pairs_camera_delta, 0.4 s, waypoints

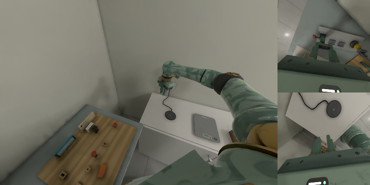R 185 2 712, -1 74 67, 49 59 -64, 20. L -657 532 124, 0 74 68, 0 -68 74, 31. Base. Camera 1527, 0 -74 -67

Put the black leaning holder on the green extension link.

R: position x=+0 y=+0 z=+0 | L: position x=-1 y=+7 z=+7 grip=-10 | base forward=+0 left=+0 turn_left=+0.0
